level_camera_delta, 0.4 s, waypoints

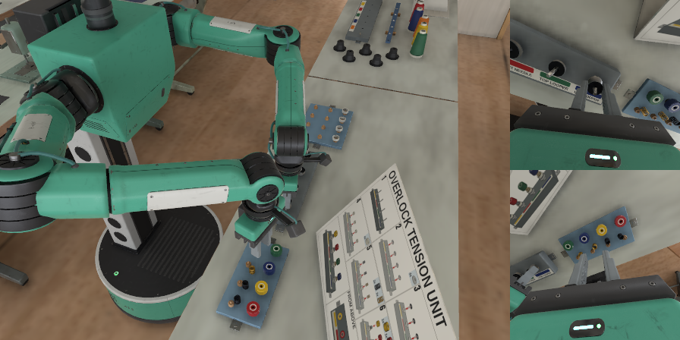R 0 687 466, 0 100 -1, -58 -1 -81, 27. L 71 782 678, 0 100 0, -10 0 -99, 25. Base. Camera 848, -1 70 71, 100 2 0

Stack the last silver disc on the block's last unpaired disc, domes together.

R500500500500500500500 L500513500500500500493 B500500500
